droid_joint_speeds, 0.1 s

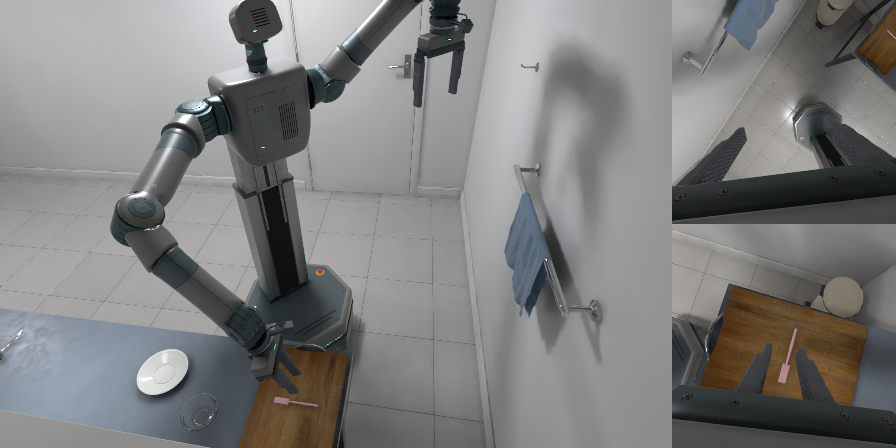R joints 86 42 -122 72 -70 38 -33, 724 -340 106, 21 26 -94, 80 -60 1, 40. L joints -24 138 43 100 133 -90 38, 516 323 637, 0 0 -100, 0 -100 0, 128. Torso joints 828. Camera 1262 -504 1070, -66 41 -63, 57 82 -6

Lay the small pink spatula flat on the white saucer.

[-0.13, -0.07, 0.04, -0.19, 0.06, -0.06, 0.09, 0.69, 0.00, 0.00, 0.00, 0.01, 0.00, 0.00, 0.00, 0.00, 0.000]
